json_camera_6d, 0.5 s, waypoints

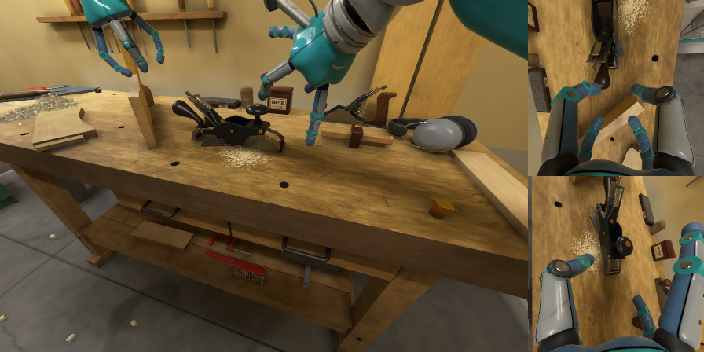R 42 -147 332, -37 12 92, 87 -29 39, 80, tips 0 -47 123, 95 0 109, 0 47 123, -96 0 109. L -263 -243 418, 28 69 67, 45 52 -73, 58, tips 0 35 123, 36 0 123, 0 -35 123, -35 0 123. Camera 243, 0 -81 -59
{"right": {"position": [0.042, -0.147, 0.332], "rotation": [-0.318, -0.948, -0.001, 0.874, -0.293, 0.386], "gripper": 0.080, "thumb": [0.000, -0.047, 0.123], "index": [0.095, 0.000, 0.109], "middle": [0.000, 0.047, 0.123], "ring": [-0.096, 0.000, 0.109]}, "left": {"position": [-0.263, -0.243, 0.418], "rotation": [0.852, -0.498, 0.163, 0.445, 0.524, -0.726], "gripper": 0.058, "thumb": [0.000, 0.035, 0.123], "index": [0.036, 0.000, 0.123], "middle": [0.000, -0.035, 0.123], "ring": [-0.035, 0.000, 0.123]}}

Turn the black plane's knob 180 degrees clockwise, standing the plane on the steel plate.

{"right": {"position": [0.043, -0.146, 0.327], "rotation": [-0.316, -0.949, -0.001, 0.876, -0.292, 0.383], "gripper": 0.080, "thumb": [0.000, -0.047, 0.123], "index": [0.096, 0.000, 0.108], "middle": [0.000, 0.046, 0.123], "ring": [-0.097, 0.000, 0.107]}, "left": {"position": [-0.265, -0.244, 0.414], "rotation": [0.850, -0.501, 0.161, 0.445, 0.522, -0.727], "gripper": 0.058, "thumb": [0.000, 0.036, 0.124], "index": [0.036, 0.000, 0.123], "middle": [0.000, -0.035, 0.123], "ring": [-0.035, 0.000, 0.123]}}
